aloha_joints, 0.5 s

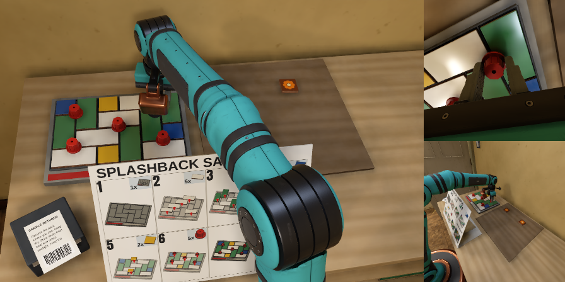R joints -6 19 87 0 74 -153, 835 82 52, 0 0 -100, -36 -93 0, 32. Base. Camera 111 231 884, 54 -24 -81, -32 -95 6
[-0.105, 0.328, 1.523, 0.003, 1.284, -2.669, 0.29, 0.000, 0.000, 0.000]

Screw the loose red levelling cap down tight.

[-0.105, 0.329, 1.521, 0.004, 1.286, -2.954, 0.14, 0.000, 0.000, 0.000]
